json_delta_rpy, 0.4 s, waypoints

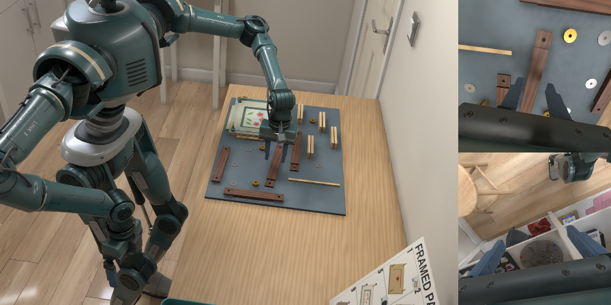R 222 -352 16, 0 -1 -100, 1 100 -1, 110. L 467 164 63, 0 0 -100, -100 -9 0, 41. Base. Camera 702 -1020 1003, -25 75 -61, 94 34 4

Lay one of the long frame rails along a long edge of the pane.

{"right": {"position": {"x": 0.3, "y": 0.0, "z": -0.1}}, "left": {"position": {"x": 1.1, "y": 0.7, "z": -37.9}}, "base": {"forward": -0.1, "left": 0.1, "turn_left": 0.0}}
